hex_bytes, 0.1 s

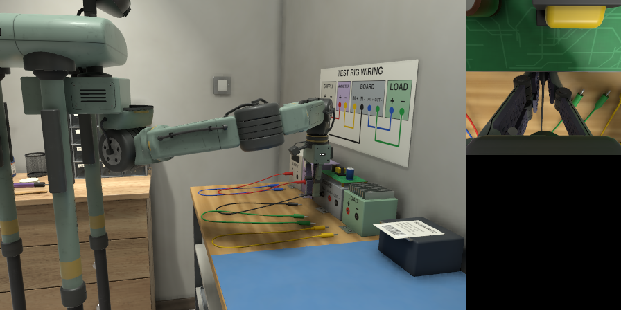R 250 316 1039, -1 100 0, 20 0 -98, 11. Base. Camera 1194, 0 19 98, 100 0 0

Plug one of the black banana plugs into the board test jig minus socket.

81C8037FF800800800FFF800800800
